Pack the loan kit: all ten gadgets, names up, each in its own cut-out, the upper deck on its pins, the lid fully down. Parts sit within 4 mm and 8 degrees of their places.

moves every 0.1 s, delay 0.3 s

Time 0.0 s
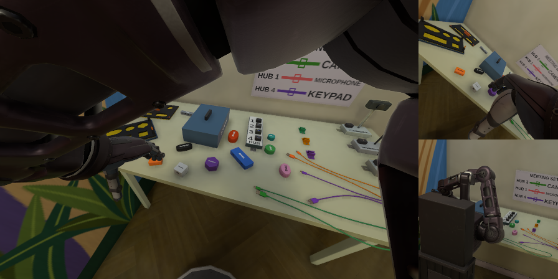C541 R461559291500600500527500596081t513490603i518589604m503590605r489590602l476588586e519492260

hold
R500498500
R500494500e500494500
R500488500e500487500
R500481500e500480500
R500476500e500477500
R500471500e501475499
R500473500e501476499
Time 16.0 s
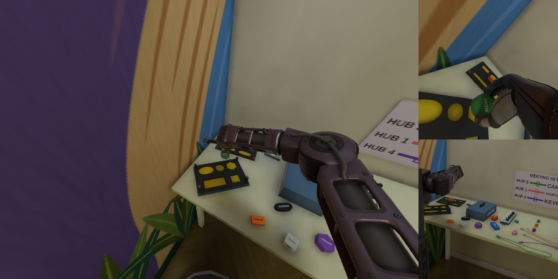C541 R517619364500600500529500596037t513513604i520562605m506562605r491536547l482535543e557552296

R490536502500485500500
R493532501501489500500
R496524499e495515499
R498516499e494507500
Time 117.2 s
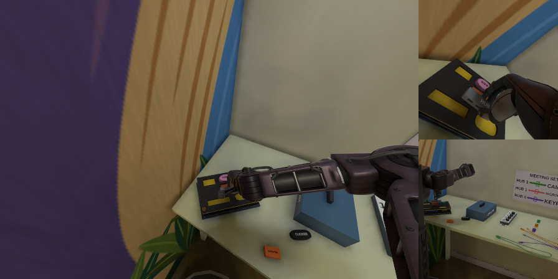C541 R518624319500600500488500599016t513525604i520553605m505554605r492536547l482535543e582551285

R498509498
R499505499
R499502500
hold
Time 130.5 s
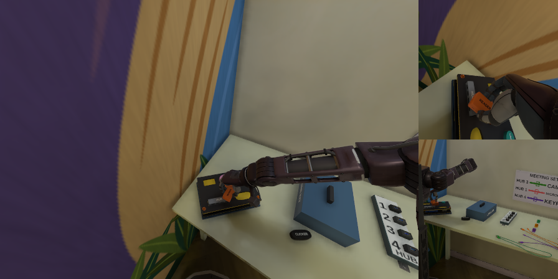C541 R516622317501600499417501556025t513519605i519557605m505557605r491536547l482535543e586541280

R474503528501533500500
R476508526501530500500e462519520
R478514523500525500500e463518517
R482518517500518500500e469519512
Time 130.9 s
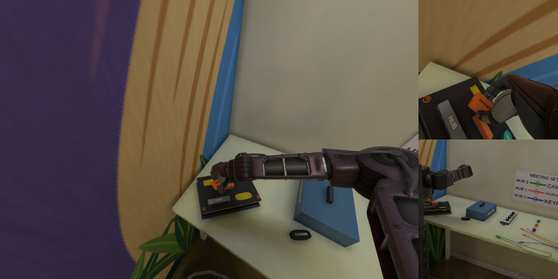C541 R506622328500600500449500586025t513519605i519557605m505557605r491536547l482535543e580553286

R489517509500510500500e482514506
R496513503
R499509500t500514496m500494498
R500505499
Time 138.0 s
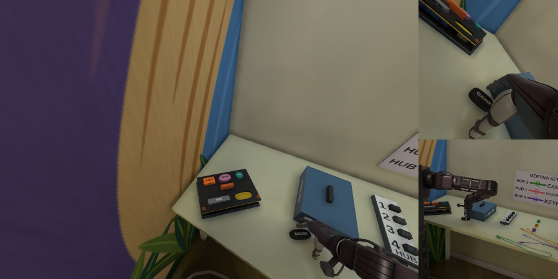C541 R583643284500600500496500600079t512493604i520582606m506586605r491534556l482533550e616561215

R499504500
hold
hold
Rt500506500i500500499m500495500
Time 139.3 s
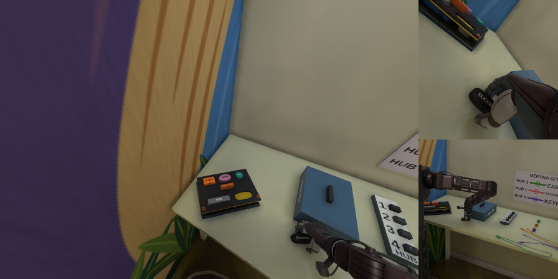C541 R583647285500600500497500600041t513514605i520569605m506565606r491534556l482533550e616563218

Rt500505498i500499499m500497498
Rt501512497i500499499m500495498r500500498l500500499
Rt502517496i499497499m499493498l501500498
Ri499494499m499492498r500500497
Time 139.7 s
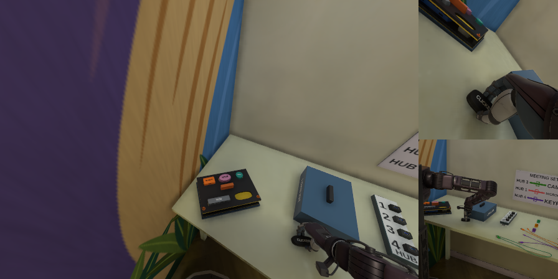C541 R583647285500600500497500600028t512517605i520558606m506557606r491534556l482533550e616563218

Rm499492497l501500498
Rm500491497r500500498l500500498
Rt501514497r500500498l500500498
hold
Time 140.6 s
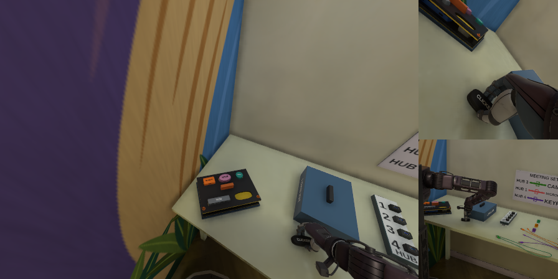C541 R583647285500600500497500600026t513520605i520559606m506557606r492533551l482533546e616563218

R488462508500497500500r500501499l500501499
R478460516500495500500
R467466525500494500500
R458475532500494500500
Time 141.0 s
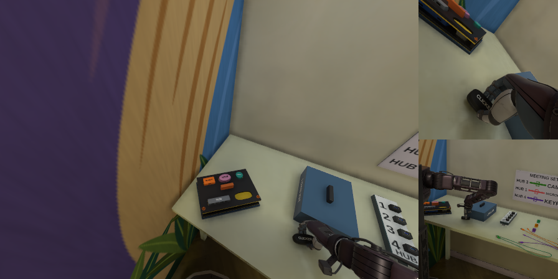C541 R582642285500600500496500600026t513520605i520559606m506557606r492534549l482534544e616561216

R454484536499494500500t500514496r500501499e495496562
R452491537500494500500e490497566
R451496538500495500500e484500567
R451499537501495500500e478504563
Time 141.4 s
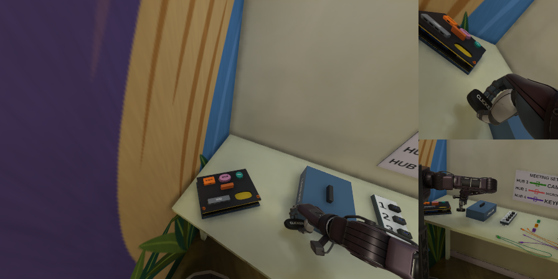C541 R571628294500600500489500599026t513520605i520559606m506557606r492535548l482535543e616559225

R451501536500494500500e474504559
R455504533500495500500e473504551
R460506530500496500500
R471507522
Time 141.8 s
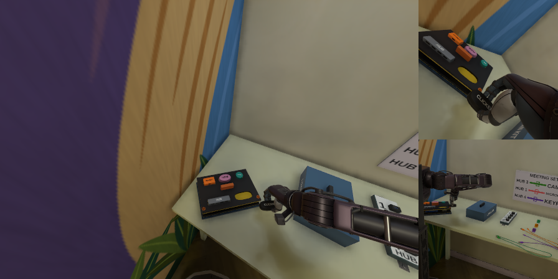C541 R552626308500600500482500598025t512520604i520559606m506557606r492536547l482535543e610559251

R483509511
R493509504
R497506501
R499503500
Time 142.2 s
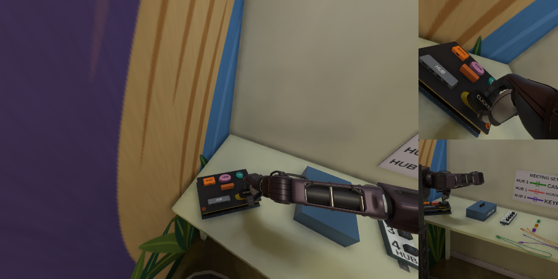C541 R536628320500600499476501597025t512520604i520559606m506557606r492536547l482535543e599561269

hold
hold
hold
hold
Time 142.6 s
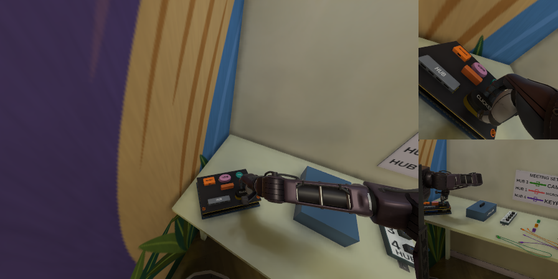C541 R535631321500600500476500597025t512520604i520559606m506557606r492536547l482535543e597564271

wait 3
R499500499500499500500
R499500499501498500500
R499500499501497500500
R499501499500496500500
R499501500500496500500
R499501500500497500500
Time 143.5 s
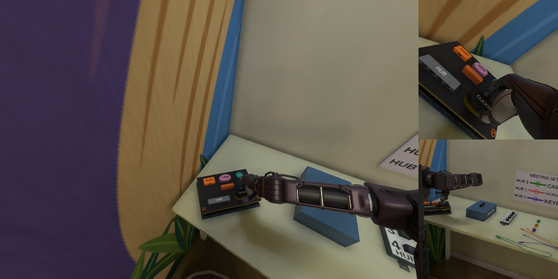C541 R535631321500600500475500597025t512520604i520559606m506557606r492536547l482535543e598564270

R499501499500497500500
R499501499500497500500
R499501499500497500500
R499503499
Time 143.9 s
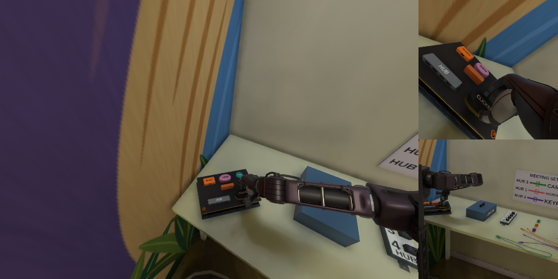C541 R535632321500600500470500595025t512520604i520559606m506557606r492536547l482535543e598564270

R499504500t502514497i500494498
R499505500
R499504500
R499505499
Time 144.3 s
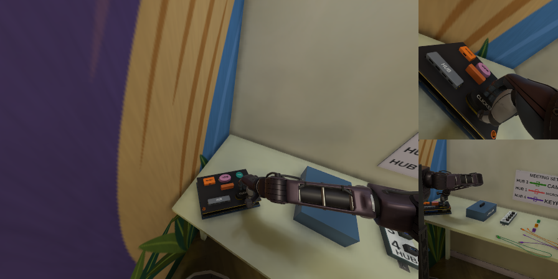C541 R535633321500600500467500594025t512520604i520559606m506557606r492536547l482535543e598564269

hold
R499502499
hold
hold
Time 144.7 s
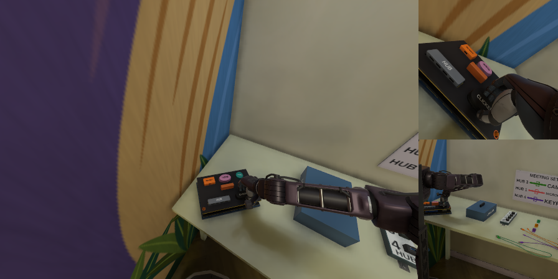C541 R535635321500600500467500594025t513520604i520559605m506557605r492536547l482535543e598565269

Rt500507499i499497500m500496499
Rt499500500i500499500m500499500
Rt500498500i500502500m500502500
Rt500496500i500504500m500504500
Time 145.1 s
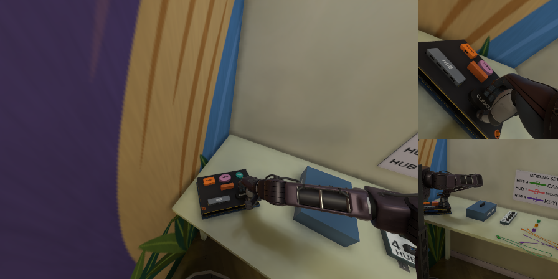C541 R535635321500600500467500594025t513520604i520559605m506557605r492536547l482535543e598566269

Rt500495500i500506500m500507500r500500501l500500501
Rt500497500i500503500r500497503l501498504
Rr500498505l500499503
Rm499500499r500499503l500499504
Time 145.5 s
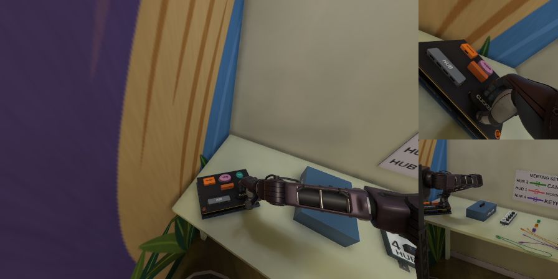C541 R535635321500600500467500594031t513517605i520561605m506559606r492536547l482535543e598566269

R499494500r500500502l500499503
R500483500500498500500r500500502e502485500
R509473499500495500500t500504500i500499500m500499500r500500504l501499502e508474493
R525468499500491499500t500509499i499497500m500497500r500500502l501500500e517466481
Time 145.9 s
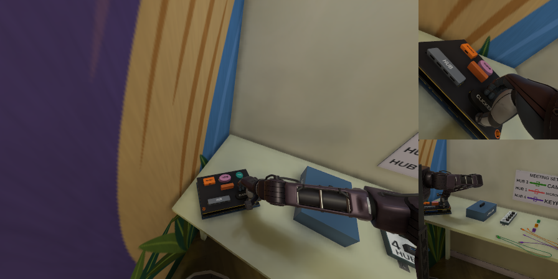C541 R535635321500600500467500594038t513514605i520564605m506565606r492534551l482534547e598566269

R541471498500488499500t500503499i500499500m500499500r500500502l500500501
R551479497500486500500t500506499i500496500m500496500r500501500l500501500
R556487497500486500500t500497500i500499500m500499500r500500501l500500501e518478465
R559493499500486500500e517494464
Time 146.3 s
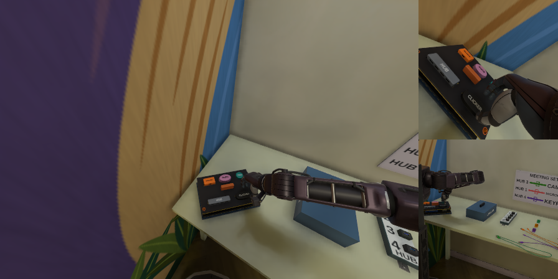C541 R539627321500600500461500592033t513518605i520563605m505563605r492533555l482533549e602557266

R560496499500486500500e515507466
R559498498500486500500
R558499497500485500500
R558500497500485499500
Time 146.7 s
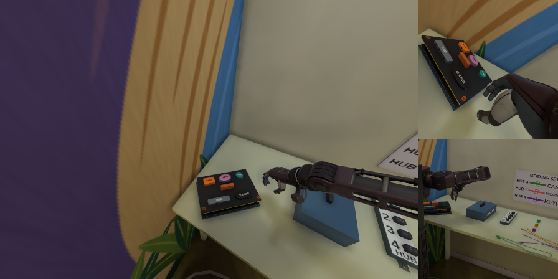C541 R561620320500600500445500583030t513519604i520561605m505561605r492534555l482533550e609548252

R559500497500485499500
R559500497500485499500e499510506
R556500497500486500500e496509514
R553499498500488500500e493508519
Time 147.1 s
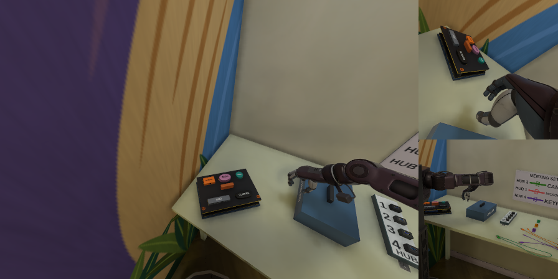C541 R585619320500600500430500571031t513517604i520561605m505561605r492533556l482533550e613554243

R543499498500491499500
R530500499
R518500499
R509499499
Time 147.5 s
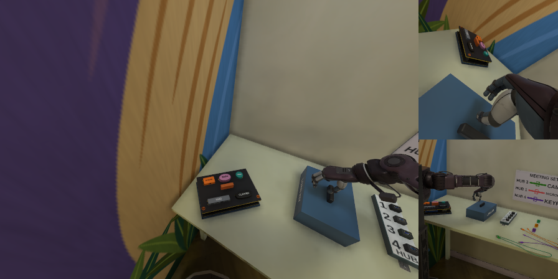C541 R608620319499600500418499557031t513517604i520561605m505561605r492533556l482533550e611558247

R504499499
hold
R499499500500500500500
hold
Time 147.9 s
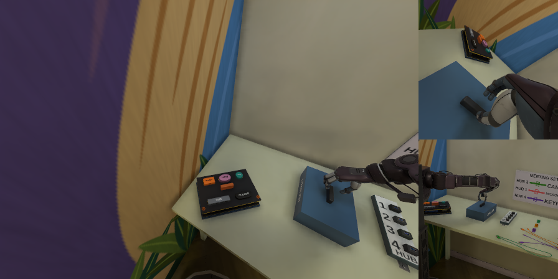C541 R617620318500600500416500554031t513517604i520561605m505561605r492533556l482533550e609560251

hold
hold
R498506499
R498512499
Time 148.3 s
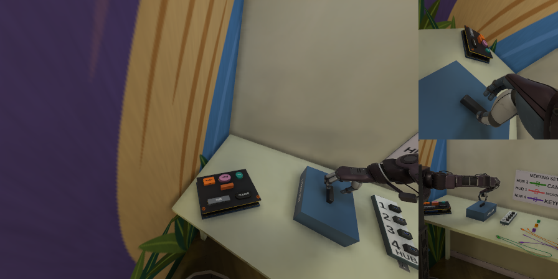C541 R618620319500600500415500553031t513517604i520561605m505561605r492533556l482533550e609561252

R498518499
R499518499t500504500i500495500m500496500
R498516499
R499511499501500499500i500495500m500496500
Rt500503500i500495500m500495500
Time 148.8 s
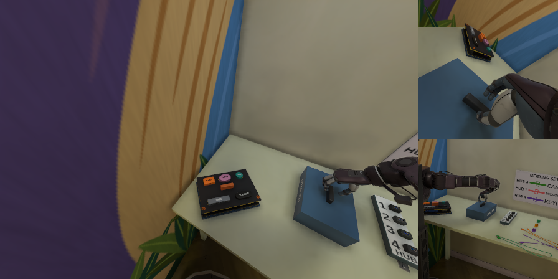C541 R618624318500600500416500554031t513517604i520561605m505561605r492533556l482533550e609563253

R499501499t500503500i500495500
Ri500495500m500495500
Rt499503500i500495500m500495500
Rt499503500i500495500m500495500
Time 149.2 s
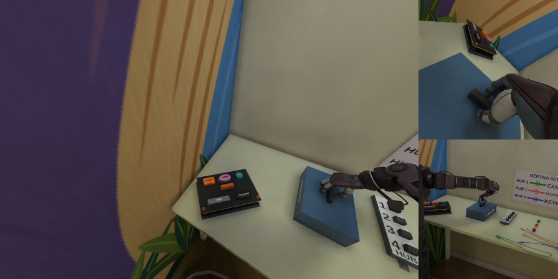C541 R618629318500600500416500554022t513521604i520555605m505556605r492533556l482533550e608566253

Rt500503500i500494500m500495500
Rt500502500i500498500m500499500
Rt501509498i499496498m500497498r500500499l500500499
Rt502515495i499494497m500495497r500500497l501500498
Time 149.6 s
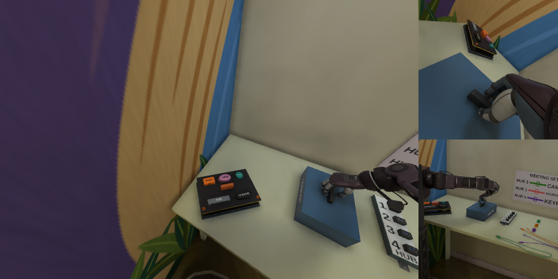C541 R618629318500600501416500554013t513524604i520550606m505550605r492533556l482533550e608566253

Rt502517495i498493497m500494497
Rt502517495i498491497m499492497r500500497l501500498
Rl500500498
Rr500500498l500500498
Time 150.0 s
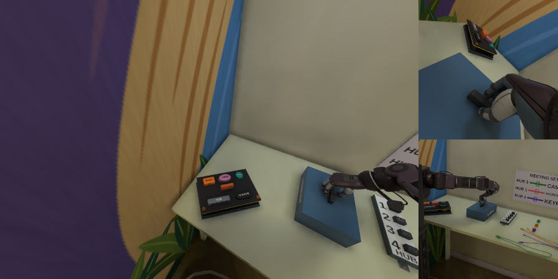C541 R618629318500600501416500554011t513525604i520548605m505549605r492533554l482533549e608566253

Rr500500498l500500498
R499498499
R498491499r500500498l500501498
R498481500500502500500
R495470500500504500500e507481489
R490462500500507500500t501516494r499501499l500501499
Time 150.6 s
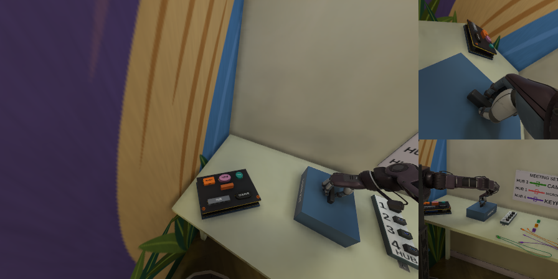C541 R618629318500600500415500553010t513526604i520548606m504548605r492533550l482533545e608566253

R478459502500509500500
R467460503500510500500
R455468505500511500500
R448476506500512501500t501516495r500501499l500501499e503482487
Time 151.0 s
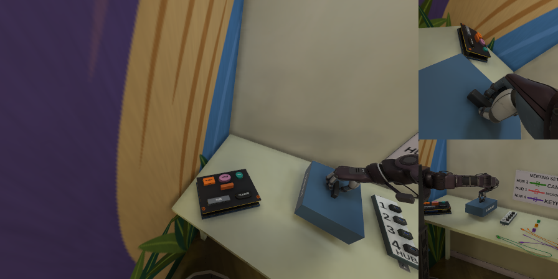C541 R615617319501600500419500559010t513526604i520548606m504548605r492534548l482534544e611559249

R444485506500512501500
R442491506500511501500
R441496507500511500500
R441498507500512501500
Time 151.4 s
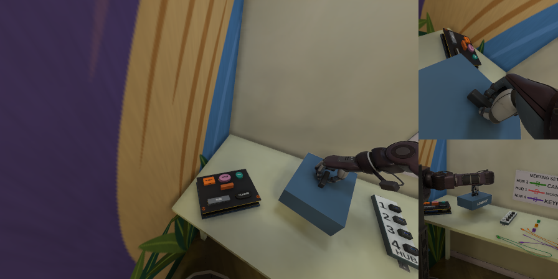C541 R598606321501600500429500571010t512526604i520548606m504548605r491535548l482535543e613551242

R441499507500512501500e491484521
R440500506500512501500
R441499507500512500500
R441499506500512501500
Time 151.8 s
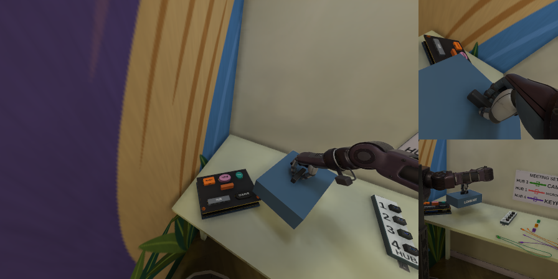C541 R575605323501600500441500581010t512525604i519548606m504548605r491535547l482536543e612547244

R442499507500512501500
R442500507500512501500
R442499507500512500500
R442499507500512500500e465499542
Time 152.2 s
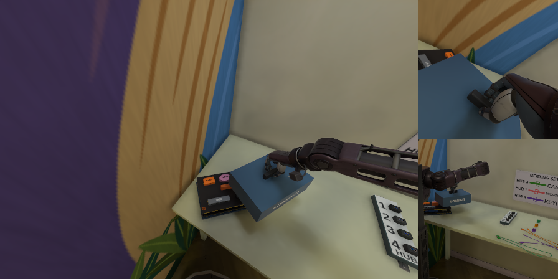C541 R552605326500600500454500589010t512525604i519548606m504548605r491535547l482536543e606540256

R445499506500512500500e463498539
R450500506500511501500e462501535
R465508503500508501500e474508524
R481516501e484513515
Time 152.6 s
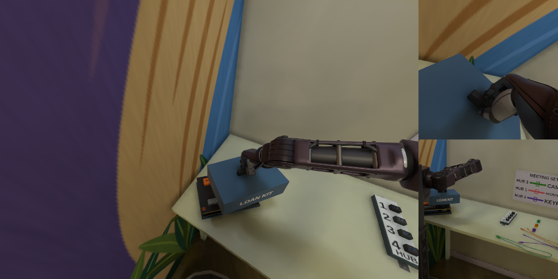C541 R530605329501600500469501595010t512525604i519548606m504548605r491535547l482536543e595540272

R494518500501502500500e494513507
R499514500
R499508499
R499503499
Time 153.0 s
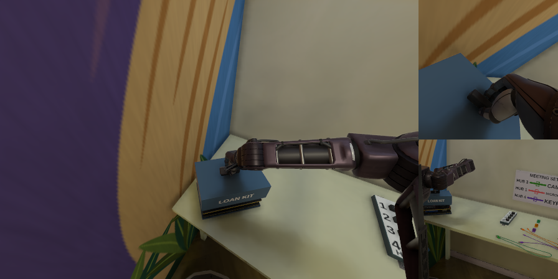C541 R518609330500600500478500598010t512525604i519548606m504548605r491535547l482536543e584542283

R499501499
R499500499
hold
hold
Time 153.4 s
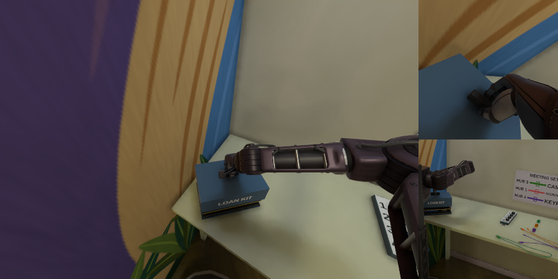C541 R518612330500600500479500598010t512525604i519548606m504548605r491535547l482536543e583545284

hold
R498500499
R497501499502500500500
R497502499
R498504500502500499500
R499505500
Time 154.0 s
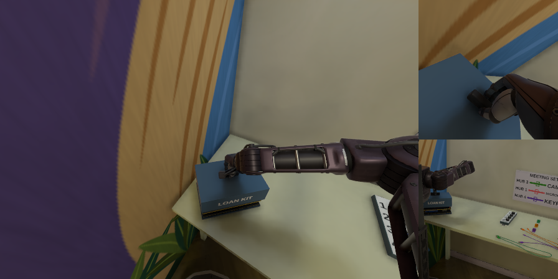C541 R518612330500600500479500598010t512525604i519548606m504548605r491535547l482536543e583545284

R499506500
R499505499
R499505499
R499505499
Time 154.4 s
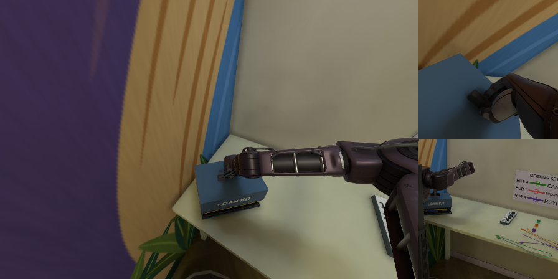C541 R518614330500600503479498598010t512525604i519548606m504548605r491535547l482536543e582547284

R499506499
R498506499
R498505499
R499505500
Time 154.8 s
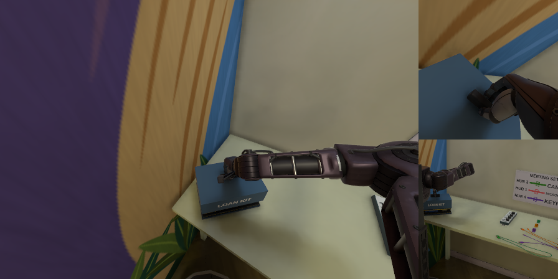C541 R518616330500600503479497598010t512525604i519548606m504548605r491535547l482536543e582549284

R499505500
R499505499
R499505499
R499505499
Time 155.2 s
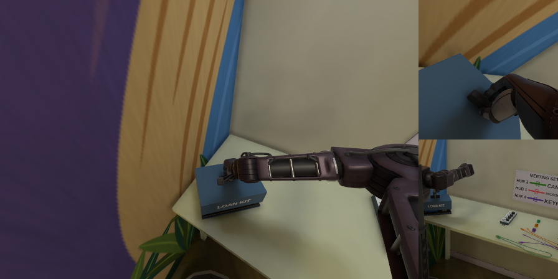C541 R518619330500600503479497598010t512525604i519548606m504548605r491535547l482536543e582551285

R499505500
R499506500
R499506499
R499505499
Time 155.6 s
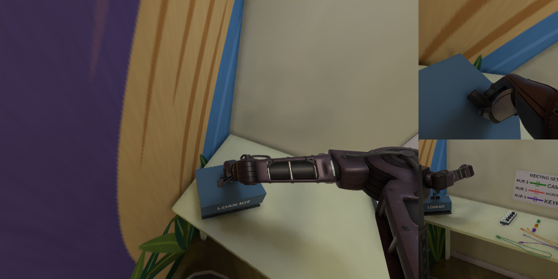C541 R518621330500600503479498598010t512525604i519548606m504548605r491535547l482536543e582552285

R499505499
R499505500
R499505499e500501502
R499505499e498502501
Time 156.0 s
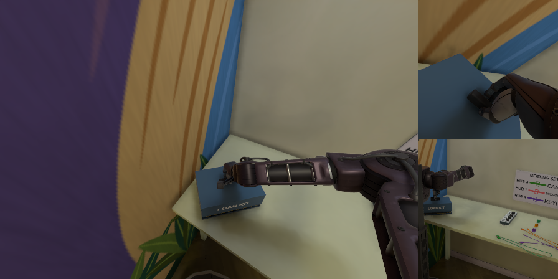C541 R518624330501600503479498598010t512525604i519548606m504548605r491535547l482536543e582554285

R499505499e498503501
R499504500e498503501
R499502500
hold
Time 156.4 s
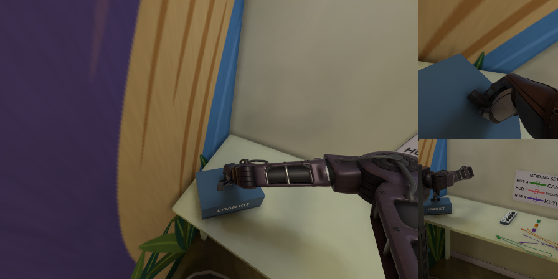C541 R518626330500600503479497598010t512525604i519548606m504548605r491535547l482536543e582556285

hold
Rt500508498i499496499m500496498r500501500
Rt500499500i500499500m500499500r500500499
Rt500498500i500502500m500502500r500499500
Rt500496500i500504500m500504500r500499500
Rt500491500i501514500m500513500r500500501l500500501
Rt501490500i500514500m500513500r500500505l501498503
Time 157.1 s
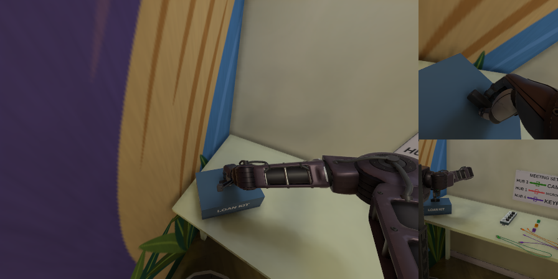C541 R518627330500600503479497598012t512524604i519549606m504549606r492535547l482536543e581556285

Rt501495500i500509499r500499504l501497504
Rm501503500l500499503
Rt500501500m501501500r500500502l500500501
Rt500501500r500500502l500500501
